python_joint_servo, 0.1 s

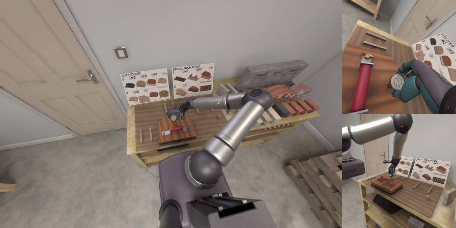R joints 56 75 55 107 129 -20 135, 490 21 897, 0 1 -100, 48 88 1, 41, tips 16 18 124, 22 74 125, 5 74 125, -13 66 122, -28 68 109. Torso joints 807. Base. Camera 12 138 1681, 55 -11 -83, -20 -98 0
arm.servo_j([0.986, 1.308, 0.968, 1.873, 2.243, -0.348, 2.363])
arm.gripper.move(0.041)
arm.move_thumb(0.016, 0.018, 0.124)
arm.move_index(0.022, 0.074, 0.125)
arm.move_middle(0.005, 0.074, 0.125)
arm.move_ring(-0.013, 0.066, 0.122)
arm.move_little(-0.028, 0.068, 0.109)
torso.move(0.807)
base.move(0.000, 0.000, 0.000)

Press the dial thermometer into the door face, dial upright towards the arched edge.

arm.servo_j([0.987, 1.311, 0.968, 1.870, 2.242, -0.349, 2.360])
arm.gripper.move(0.027)
arm.move_thumb(0.019, 0.058, 0.110)
arm.move_index(0.020, 0.049, 0.118)
arm.move_middle(0.005, 0.058, 0.120)
